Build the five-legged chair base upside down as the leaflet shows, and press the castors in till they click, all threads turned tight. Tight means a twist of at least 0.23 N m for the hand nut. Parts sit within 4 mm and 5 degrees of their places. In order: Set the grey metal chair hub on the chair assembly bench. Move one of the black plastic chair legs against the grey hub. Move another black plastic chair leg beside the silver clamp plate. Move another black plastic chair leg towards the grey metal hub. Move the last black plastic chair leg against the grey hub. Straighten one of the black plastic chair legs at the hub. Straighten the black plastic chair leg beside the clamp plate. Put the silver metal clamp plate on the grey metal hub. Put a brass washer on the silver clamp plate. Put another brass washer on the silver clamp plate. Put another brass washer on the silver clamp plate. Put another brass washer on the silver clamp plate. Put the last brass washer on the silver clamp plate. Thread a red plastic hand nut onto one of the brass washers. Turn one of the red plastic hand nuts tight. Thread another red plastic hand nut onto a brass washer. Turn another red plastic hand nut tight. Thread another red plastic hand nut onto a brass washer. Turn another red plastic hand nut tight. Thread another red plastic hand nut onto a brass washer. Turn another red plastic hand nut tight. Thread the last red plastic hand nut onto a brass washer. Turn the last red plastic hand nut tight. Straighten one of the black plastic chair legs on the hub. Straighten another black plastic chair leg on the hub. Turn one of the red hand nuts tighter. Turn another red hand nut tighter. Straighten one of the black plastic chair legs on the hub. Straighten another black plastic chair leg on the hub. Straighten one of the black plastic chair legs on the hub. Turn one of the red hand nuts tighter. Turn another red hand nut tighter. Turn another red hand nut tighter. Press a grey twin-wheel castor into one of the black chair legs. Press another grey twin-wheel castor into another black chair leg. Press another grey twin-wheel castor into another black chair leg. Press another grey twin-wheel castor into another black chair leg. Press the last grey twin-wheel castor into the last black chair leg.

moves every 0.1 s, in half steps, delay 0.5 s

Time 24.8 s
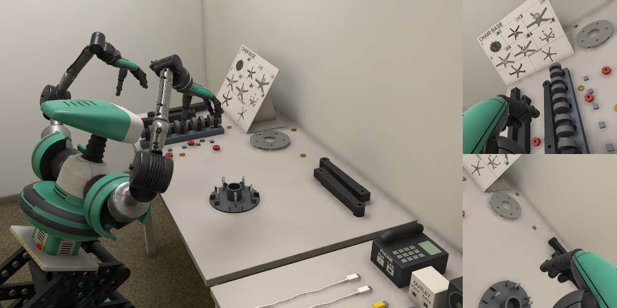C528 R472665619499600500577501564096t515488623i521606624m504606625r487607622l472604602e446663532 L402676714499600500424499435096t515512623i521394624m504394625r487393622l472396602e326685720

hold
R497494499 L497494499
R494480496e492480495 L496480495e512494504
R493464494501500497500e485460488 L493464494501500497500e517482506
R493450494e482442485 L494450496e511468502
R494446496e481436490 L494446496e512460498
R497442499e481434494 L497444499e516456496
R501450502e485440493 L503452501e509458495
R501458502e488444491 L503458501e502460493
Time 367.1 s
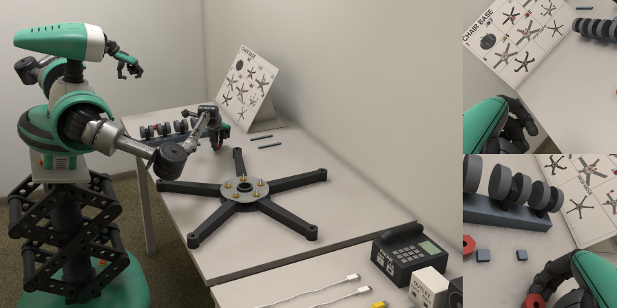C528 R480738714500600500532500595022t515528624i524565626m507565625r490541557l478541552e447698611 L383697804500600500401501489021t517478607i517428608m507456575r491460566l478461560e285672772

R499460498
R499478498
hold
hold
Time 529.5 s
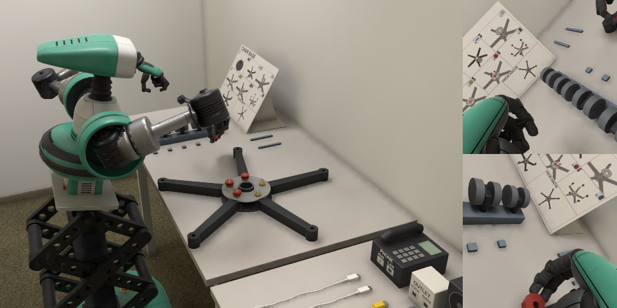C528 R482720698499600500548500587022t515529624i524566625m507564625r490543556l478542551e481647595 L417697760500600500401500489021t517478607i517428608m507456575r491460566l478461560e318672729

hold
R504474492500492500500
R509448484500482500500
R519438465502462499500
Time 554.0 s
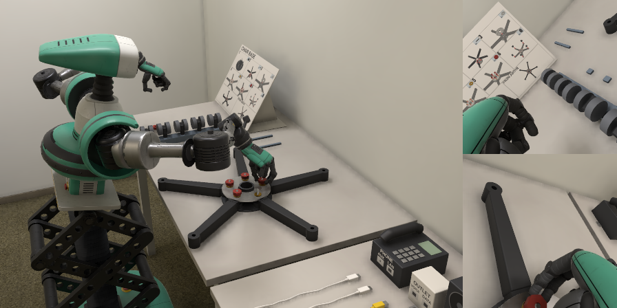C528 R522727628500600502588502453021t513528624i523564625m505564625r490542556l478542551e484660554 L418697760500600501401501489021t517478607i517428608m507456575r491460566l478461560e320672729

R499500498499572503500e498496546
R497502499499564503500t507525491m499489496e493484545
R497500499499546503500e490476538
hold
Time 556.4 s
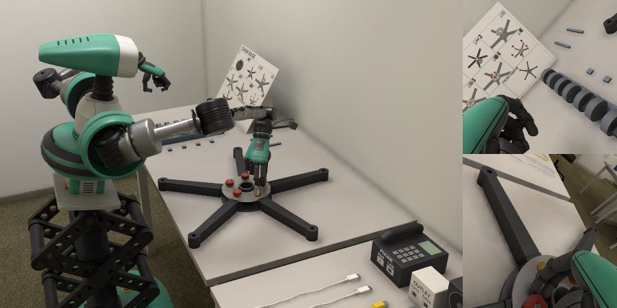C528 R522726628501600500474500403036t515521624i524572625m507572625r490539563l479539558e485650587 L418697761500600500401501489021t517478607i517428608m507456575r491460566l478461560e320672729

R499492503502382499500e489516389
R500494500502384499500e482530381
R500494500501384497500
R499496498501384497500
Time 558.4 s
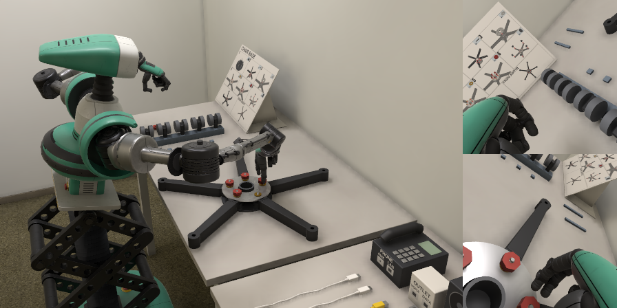C528 R522724628500600499482501598036t515522624i524572625m507572625r490540566l478539559e478661541 L418697760501600500401501489021t517478607i517428608m507456575r491460566l478461560e320672729

R500508500497382499500
R500508500496392500500e498496575
R499504498496434500500e497490544
R501500497497476499500
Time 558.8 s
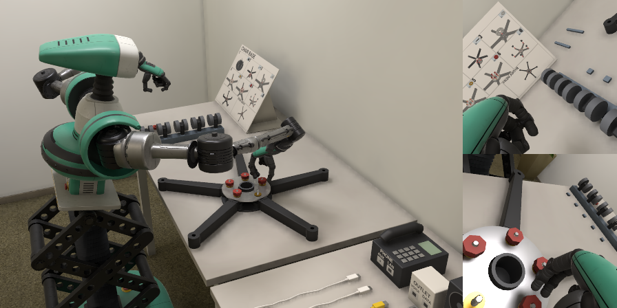C528 R522724628501600500415500552036t515522624i524572625m507572625r490540566l478539559e486665562 L418697760500600501401501489021t517478607i517428608m507456575r491460566l478461560e320672729

hold
R499502498497500499500
Rt500503500i500497500m500497500
R501500502t500509500i500491500m500492500
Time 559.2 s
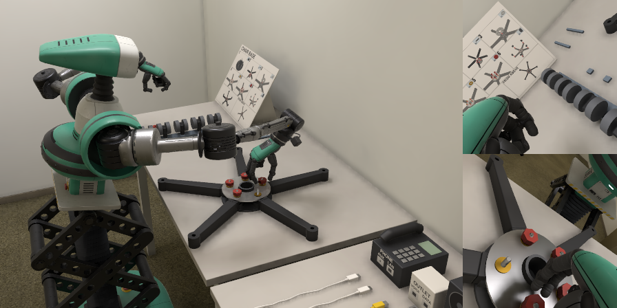C528 R522726628500600501404500471036t515522624i524572625m507572625r490540566l478539559e488666581 L418697761500600500401500489021t517478607i517428608m507456575r491460566l478461560e320672729

R500502500500502500500t500503500i500499500m500499500
Rt501511498i499495499m500495499r500500498l501500499
R500502500500508500500t502520494i499492498m499492497r500500497l501500497
R498500501500532500500t502525492i499488497m499489496r500500497
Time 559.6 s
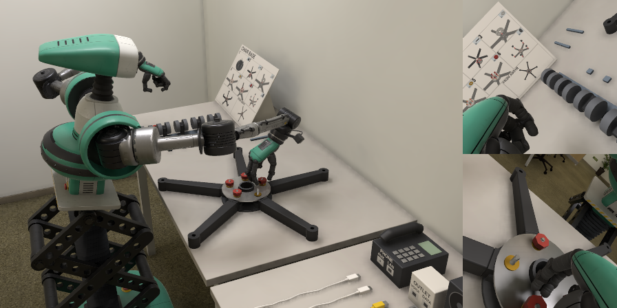C528 R522726628500600500408500461036t515522624i524572625m507572625r490540566l478539559e488665583 L418697760500600500401501489021t517478607i517428608m507456575r491460566l478461560e320672729

R498500501500562500500i499490497r500500497l501500497
R497500499500590500500t502524491i498489496m500489496r500500497e501502440
R498498501500608500500l500501498
R498498501500616500500t502522493i499490497m500490497r500501497l500500498
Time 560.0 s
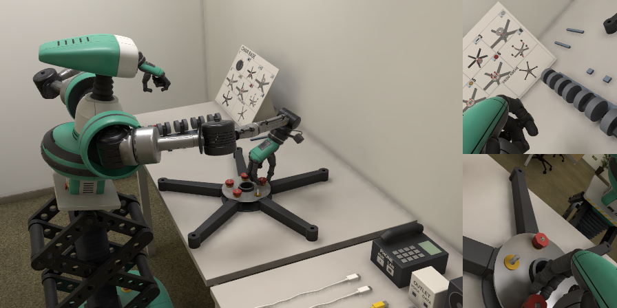C528 R522726628500600499408500462026t515527624i523567625m507568625r490540565l478539559e488665583 L418697761501600500401501489021t517478607i517428608m507456575r491460566l478461560e320672729

R499498503503618501500t503524492i499489497m499489496l500500498e479494386
R499496503503620501500r500501497l500501498
R501496502502618499500e463482392
R501496504502616499500m500490496r500501498l500501499
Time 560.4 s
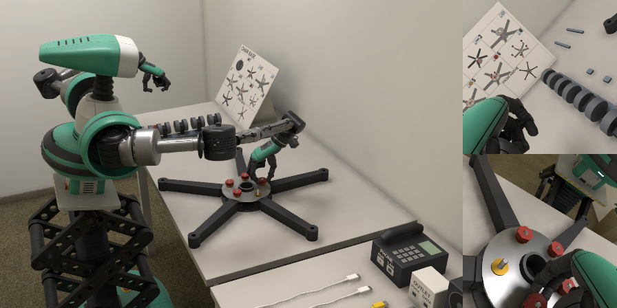C528 R522727628501600499400501502022t515529624i524565625m506566624r490540561l479539555e488666577 L418697760500600500401501489021t517478607i517428608m507456575r491460566l478461560e320672729

R501494504504612499500
R500494504504598499500e464472443
R500494506504584499500r499501499l500501499
R502494506502578499500
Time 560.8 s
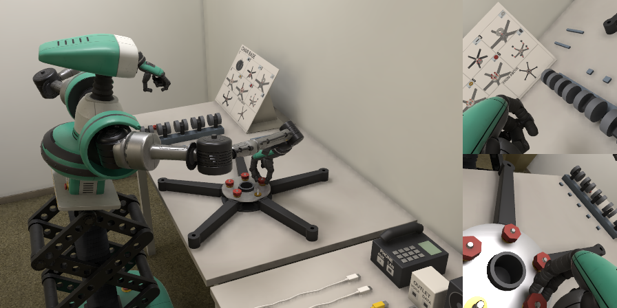C528 R522727628499600498436501576022t515529624i524565625m506565624r490541558l479540553e484665554 L418697760501600500401501489021t517478607i517428608m507456575r491460566l478461560e320672729

R502494506502574499500
R502494506502572499500e496494495 Le500498500
R504494505502572499500e502518499
R504494505502580499500
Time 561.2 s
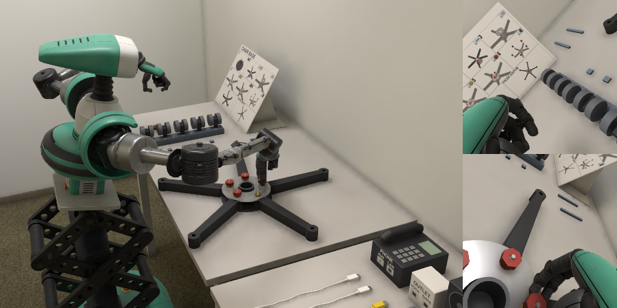C528 R522727627499600499502501600022t516529624i524565625m506565624r490542556l478541552e476661538 L418697760501600500401501489021t517478607i517428608m507456575r491460566l478461560e320672729

R506494504500590500500
R506494504500600500500
R506494504499610498500e540484575
R505496502497616499500t505526491
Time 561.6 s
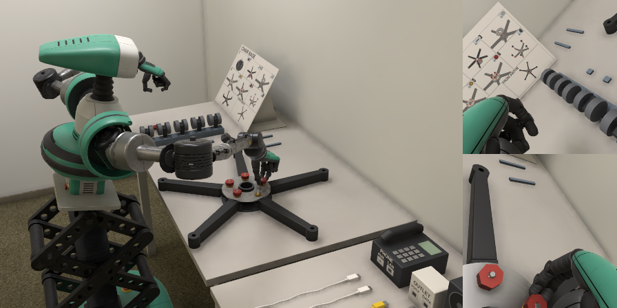C528 R522727628498600500554501584022t515528624i524564625m506565624r490543556l478542551e473656535 L418697760501600500401501489021t517478607i517428608m507456575r491460566l478461560e320672729

R507496502498618501500e541488611
R507498502498620501500
R504498500498620501500e527508607
R504498500496620501500t507525491i498492497m500489496
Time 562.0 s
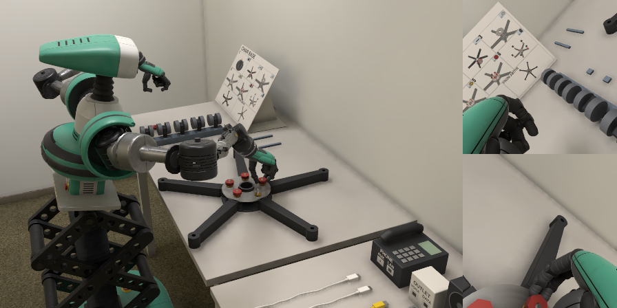C528 R521728628498600502592502539021t514528624i524563625m506565625r489543556l478542551e477658540 L418697760500600501401501489021t517478607i517428608m507456575r491460566l478461560e320672729

R502500499497620503500e510502597
R500502500497618503500e498474594
R500502500497610503500e494476581
R500502500497600503500e489478570
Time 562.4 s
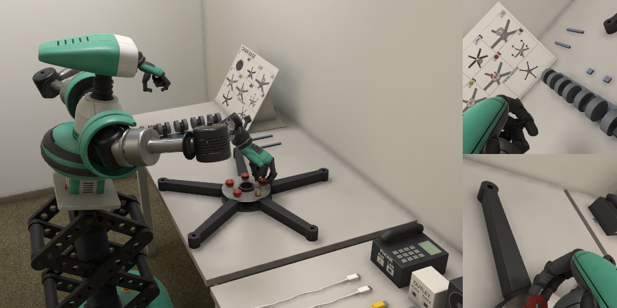C528 R522727628500600502586501448021t513529624i524563625m506565625r489543556l478542551e485656559 L418697761501600500401501489021t517478607i517428608m507456575r491460566l478461560e319671729

R500502500499568503500e491484546
R500502500501530502500
hold
hold
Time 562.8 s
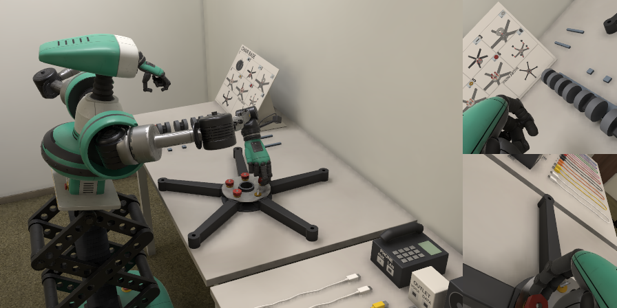C528 R522727628502600501517501401021t515529624i523564625m507566625r489543556l478542551e487656578 L418697760501600501401501489021t517478607i517428608m507456575r491460566l478461560e320672729

Rt503520493i498491497m499490496
Rt501508498i499496499m500496499
Rt500499500i500501500m501500500
R498502501t500499500m500501500
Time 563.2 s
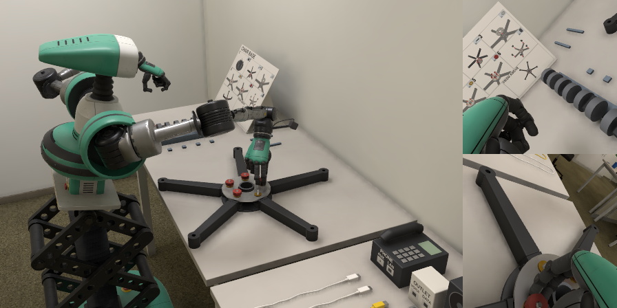C528 R522727628502600500468500405021t516530624i524564625m507566625r489543556l478542551e486652588 L418697761501600500401501489021t517478607i517428608m507456575r491460566l478461560e319672729

Rt500499500i500502500m500502500
Rt500499500i500502500m500502500
Rt500496500i500504500m500504500
Rt500494500i500505500m500504500r500497503l500499501
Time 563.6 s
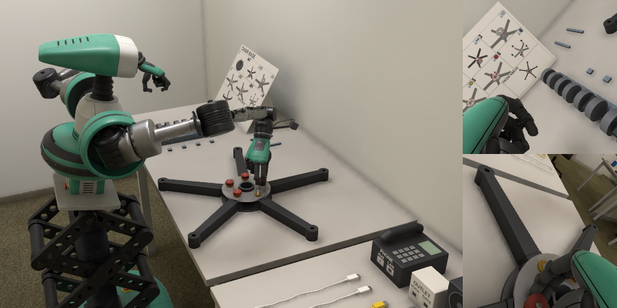C528 R522727628502600500467501405021t516529624i523565625m506566625r489543556l478542551e486653588 L418697761501600500401501489021t517478607i517428608m507456575r491460566l478461560e319672729

Ri500503500m500502500r500498506l501498505
Rt500498500r500499504l501499504
R500498500500498500500r500500506l501499505
R499494498500476500500l500499504
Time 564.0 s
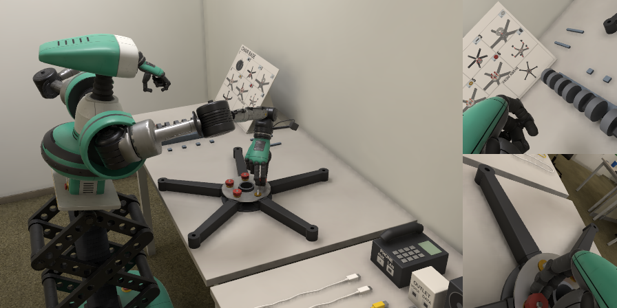C528 R522727628501600500467501405027t516527624i524568625m507569625r489543556l478542551e486653588 L418697761500600500401501489021t517478607i517428608m507456575r491460566l478461560e320672729

R499488496499448498500r500500504l501498503e494468485
R499486498499418498500l500500502e491456469
R500488500500394500500e489454457
R498492501500384500500l500500501e487456436
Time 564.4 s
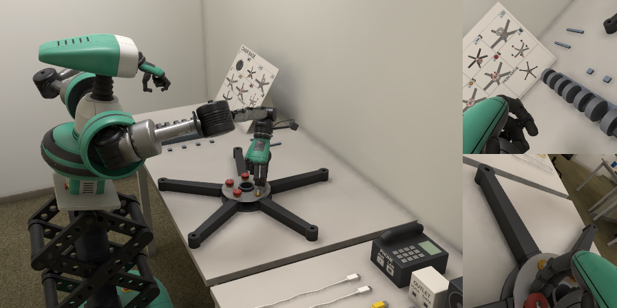C528 R522727628501600500468500405035t515522624i524571625m507572625r490540561l478540555e486653588 L418697761501600500401501489021t517478607i517428608m507456575r491460566l478461560e320672729

R498490501501382497500e493482417
R498492501501382497500e492500398
R501492502501382497500e488516387
R498496501499382498500e481530379
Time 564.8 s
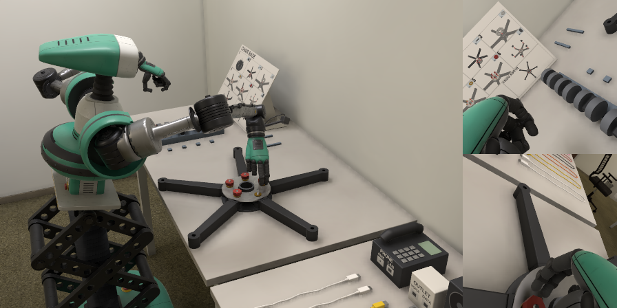C528 R522725628501600500502500400035t515522624i524571625m507572625r490540565l479539559e485647584 L418697761500600500401501489021t517478607i517428608m507456575r491460566l478461560e320672729

R500496500499382498500
R502496499501386497500
R501498497502390499500
R501500497500400500500
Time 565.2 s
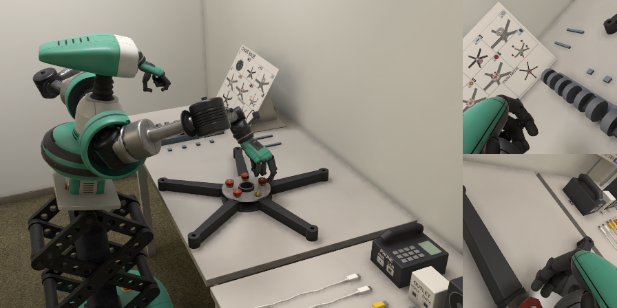C528 R522724628501600501577500436035t515522624i524571625m507572625r490540566l478539560e483642568 L418697761501600500401501489021t517478607i517428608m507456575r491460566l478461560e320672729

R501502497502414499500
R503502497502424499500
R503504497502428499500
R504502499501428502500e504538494 Le500498500
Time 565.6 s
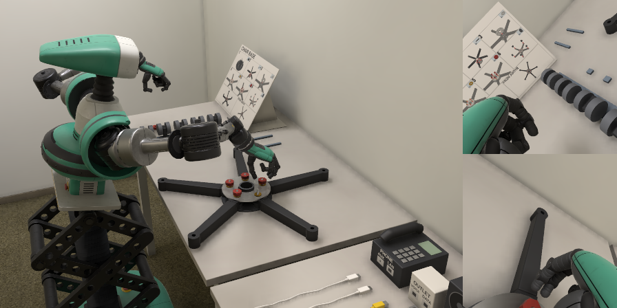C528 R522724628499600500596500526035t515522624i524571625m507572625r490540566l478539560e477649545 L418697761501600500401501489021t517478607i517428608m507456575r491460566l478461560e320672729

R504504499501428502500e511556502
R505506496501424502500e517568513
R505510496500410500500e527564533
R501512497500404500500e533546550
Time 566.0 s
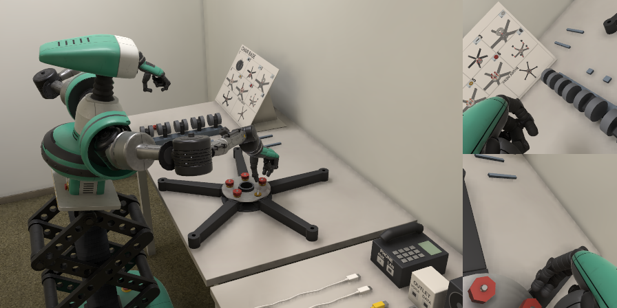C528 R522724628500600500562500578035t515522624i524571625m507572625r490540566l478539560e473654535 L418697761501600500401501489021t517478607i517428608m507456575r491460566l478461560e320672729

R499506503502436499500
R499500503500476500500
hold
R499500498500500500500
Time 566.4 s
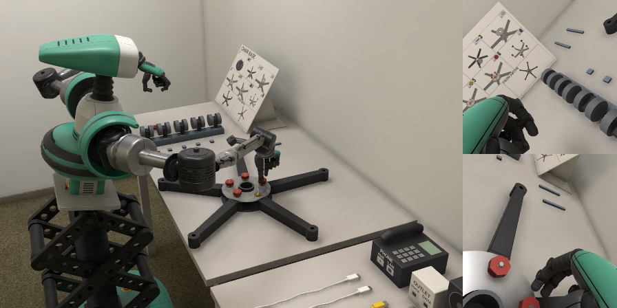C528 R522725628499600499512501599035t515522624i524571625m507572625r490540566l478539560e475664535 L418697760501600500401501489021t517478607i517428608m507456575r491460566l478461560e319672729

hold
hold
hold
hold
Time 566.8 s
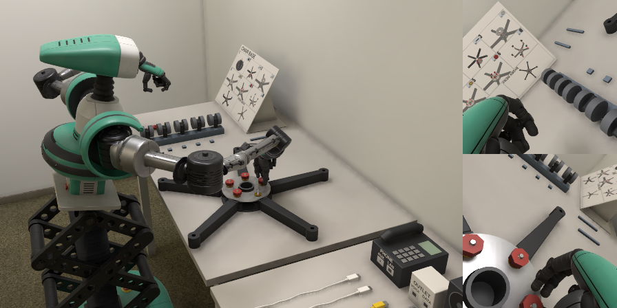C528 R522726628499600500474500597035t515522624i524571625m507572625r490540566l478539560e479670542 L418697761500600500401501489021t517478607i517428608m507456575r491460566l478461560e320672729

R499502498t500505500i500496500m500495500
R499506498499502498500t500510500i500491500m500490500
Rt500505499i500499500m500498499l501500499
R498502501500506500500t499499500m499500500l501500500
R500502500500528500500t500508498i499497499m499496499r500500499l500500499
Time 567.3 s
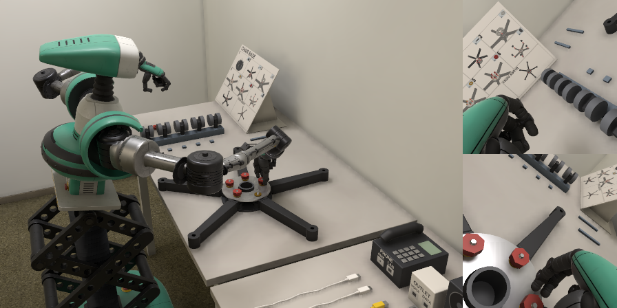C528 R522726628499600500474500597035t515522624i524571625m507572625r490540566l478539560e479670542 L418697761500600500401501489021t517478607i517428608m507456575r491460566l478461560e320672729

R500500500500554500500t501518495i499491498m500491497r500500497l500500498
R498498501502572499500t503524492i499488497m500488496l501500497
R499498503502580499500t503519494i499490498m500492497r500500497l501501497
R499496503503584501500t504522493i498489497m499490496r500500497e484478478
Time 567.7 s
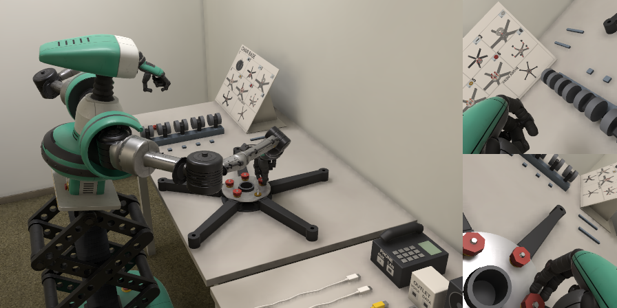C528 R522727628500600499475500597026t515527624i524568625m507567625r490540566l479539559e479670542 L418697761501600500401501489021t517478607i517428608m507456575r491460566l478461560e320672729

R499496503501584502500l501500498
R500498504500582500500t505522492m500491496r500501497l500500498
R500498504502584499500t506523492l500500498
R501496504502592499500
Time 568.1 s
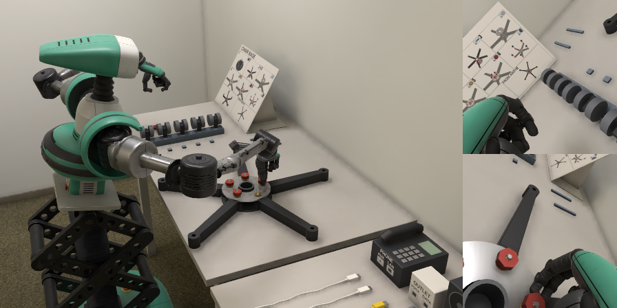C528 R522728628500600499516501599021t513529623i524566625m506564624r490540563l479539557e475669536 L418697760500600500401501489021t517478607i517428608m507456575r491460566l478461560e320672729

R502496506502600499500t507523492r500501497l500501498
R503496508500608500500
R503498508500612500500e547496587
R505498507500616500500t508523492r500501499l500501499e545496599
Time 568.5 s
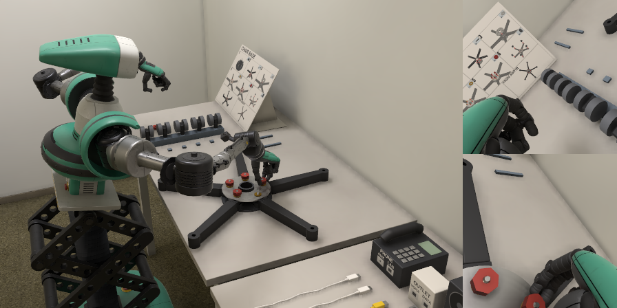C528 R522728627499600499569501572021t512529624i523565625m506563624r490541560l479540554e473665533 L418697760500600500401501489021t517478607i517428608m507456575r491460566l478461560e320672729

R506498504501616502500e539504605
R506500504499616503500
R504502505499616503500e523500602
R504502505497614503500t510524492m499492497e514470601
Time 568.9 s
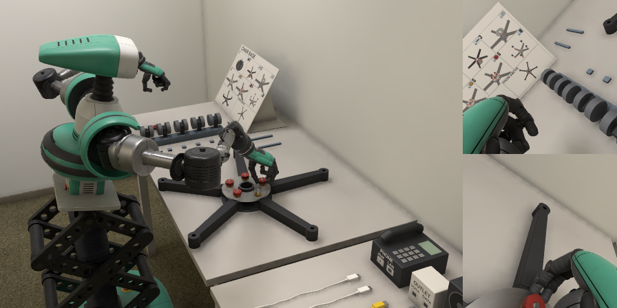C528 R522728627499600501600501507021t512529624i523565625m506564624r490542557l478541552e478666540 L418697760501600501401501489021t517478607i517428608m507456575r491460566l478461560e320672729

R503504503497614503500e505456596
R503504501497616503500e498454592
R503504501499602503500e493462575
R504504500499560503500
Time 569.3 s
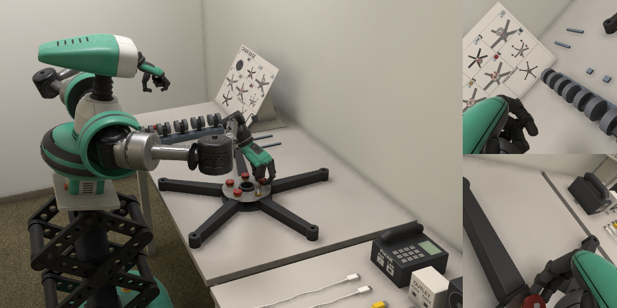C528 R522728628500600501572501431021t512529623i523565625m506563624r490542556l478541551e486667560 L418697760501600501401501489021t517478607i517428608m507456575r491460566l478461560e319671729

R504504500501522502500
hold
hold
Rt505514496i499492498m500494498
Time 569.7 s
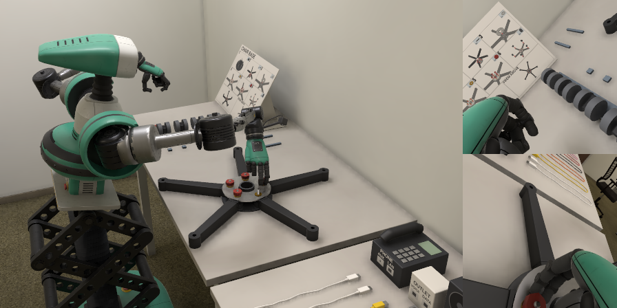C528 R522727628501600500498500400021t514530623i523566625m505564624r490542556l478541551e487659579 L418697761501600500401501489021t517478607i517428608m507456575r491460566l478461560e319672729

Rt501503500i500498500m500499500
Rt500499500i500501500m500501500
Rt501499500i500502500m500501500
Rt501499500i500502500m500502500
Rt501498500i500503500m500502500
Rt501493500i500505500m500506500r500499502l500499501
Rm501507500r500497503l500499504
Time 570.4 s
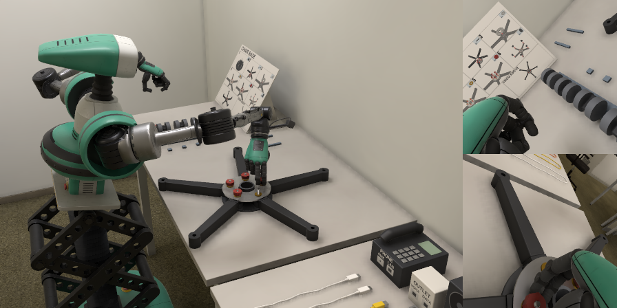C528 R522727628501600500481501402021t514529624i523567625m505564624r490542556l478541551e487657584 L418697761501600500401501489021t517478607i517428608m507456575r491460566l478461560e319671729

Ri500502500m502506501r500499506l500499503
Rm501502501r500499504l501499505
Rl501500503
Rm500499500r500500502l500500503
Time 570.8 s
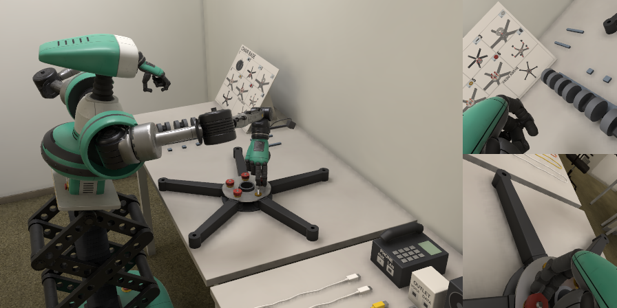C528 R522728628501600500481501402027t514527624i524569625m505567624r490542556l478541551e487657584 L418697761501600500401501489021t517478607i517428608m507456575r491460566l478461560e319671729

R500494500r500500502l500500502
R500482500r500500502e495476504
R499466498r500500502e492462503
R497456499r500500502e491458505
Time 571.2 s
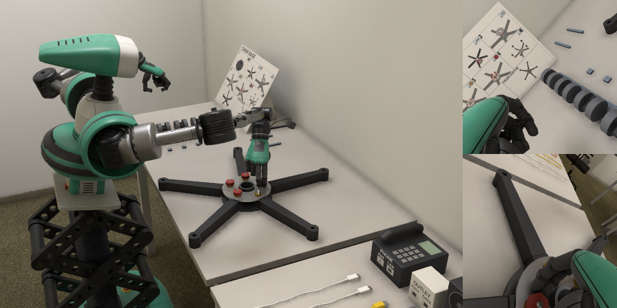C528 R522728628500600500481501402038t514521624i524573625m506574625r490540562l478540555e487657584 L418697761501600500401501489021t517478607i517428608m507456575r491460566l478461560e319671729

R499454498l501499501e491462503
R500458500e491468505
R500470500e495482504
R500484500e497492499
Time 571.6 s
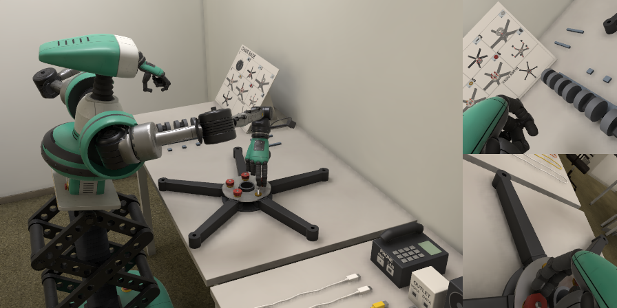C528 R522727628500600501481501402038t514520624i524573625m506574625r490540564l478540558e487655584 L418697761500600500401501489021t517478607i517428608m507456575r491460566l478461560e319671729

R500496500
hold
hold
hold
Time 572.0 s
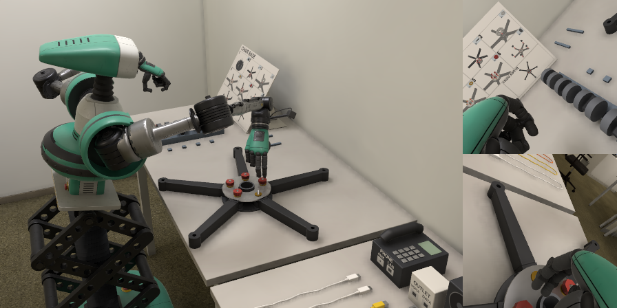C528 R522717628500600501481501402038t514520624i524573625m506574625r490540566l479539560e485647585 L418697761501600500401501489021t517478607i517428608m507456575r491460566l478461560e320672729

hold
B499502500
B497505500
B495510500
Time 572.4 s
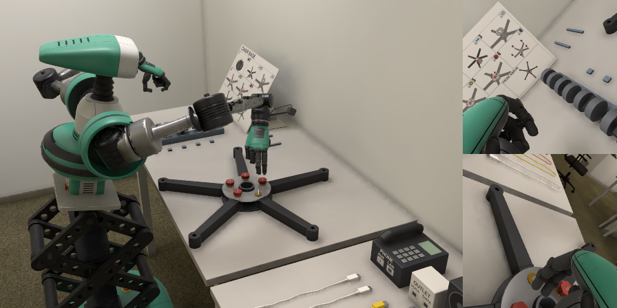C528 R522715628500600501481501402038t514520624i524573625m506574625r490540566l479539560e484646585 L418697761500600500401501489021t517478607i517428608m507456575r491460566l478461560e320672729

B492515500
B489520500
B487525500
B485529500
B482533500
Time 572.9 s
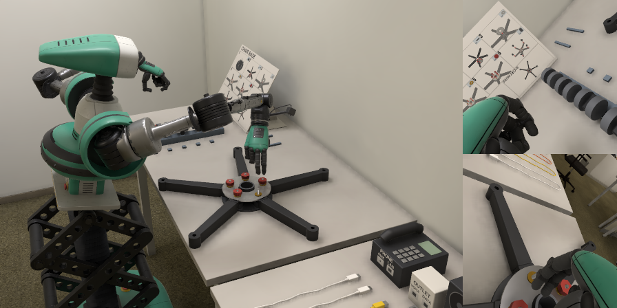C528 R521715629500600501481501402038t514520624i524573625m506574625r490540566l479539560e483646586 L417697761500600501401500489021t517478607i517428608m507456575r491460566l478461560e319672730

B480536500
B479540500
B478542500
B477545500
